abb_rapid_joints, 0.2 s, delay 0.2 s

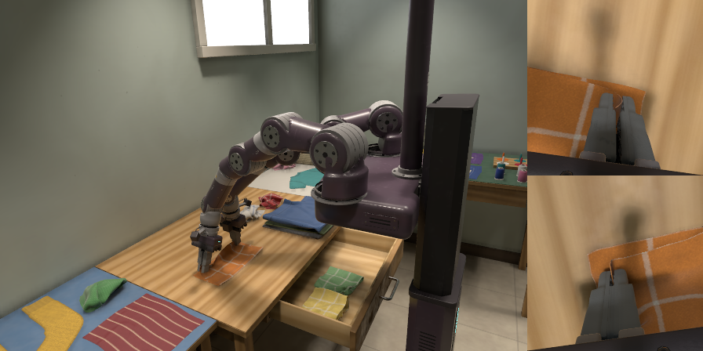R joints -23 103 -4 33 -14 50 -58, 567 -19 810, 6 -17 -98, -100 -1 -6, 2. L joints -9 81 28 33 -29 40 -57, 558 182 809, 6 31 -95, 100 1 7, 8. Torso joints 854. Base. Camera -225 917 1485, 53 -78 -32, -84 -54 -7
T_ROB_R: MoveAbsJ [-22.9,102.7,-4.5,33.5,-13.9,49.6,-58.5], vmax, fine, tool0;
T_ROB_R: g_MoveTo 1.8;
T_ROB_L: MoveAbsJ [-9.0,81.5,27.7,33.5,-29.2,40.3,-57.0], vmax, fine, tool0;
T_ROB_L: g_MoveTo 7.6;
Set_torso [854.2];
Set_base [0.0,0.0,0.0];

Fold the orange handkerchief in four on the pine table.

T_ROB_R: MoveAbsJ [-22.8,103.2,-4.7,32.3,-13.8,50.2,-58.8], vmax, fine, tool0;
T_ROB_R: g_MoveTo 0.0;
T_ROB_L: MoveAbsJ [-9.0,81.1,27.7,33.6,-29.2,40.3,-57.0], vmax, fine, tool0;
T_ROB_L: g_MoveTo 4.6;
Set_torso [849.5];
Set_base [0.0,0.2,0.0];
